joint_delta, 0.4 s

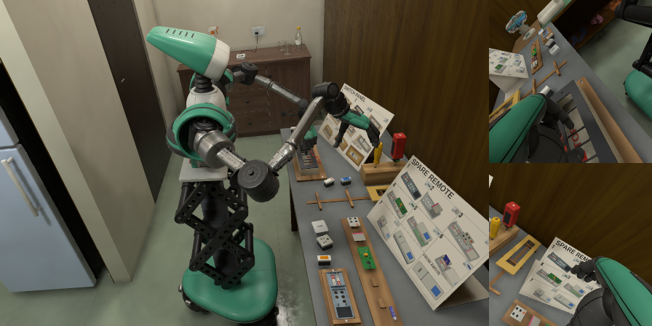R joints 78 59 -49 108 -115 92 -140, 515 -255 386, 0 0 -100, 100 0 0, 96, tips 15 -12 123, 21 106 124, 4 106 125, -13 107 122, -28 104 102. L joints 77 63 -100 95 119 -50 -77, 427 216 70, 2 -1 -100, -1 100 -1, 18, tips 15 -24 124, 15 -70 126, 7 -44 70, -10 -41 61, -22 -40 55. Torso joints 325. Base. Camera 208 -1209 993, -5 83 -56, 99 -1 -10

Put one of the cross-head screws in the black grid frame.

L520515513522494475525501t500500500i500501500m500501503r500500503l500500502
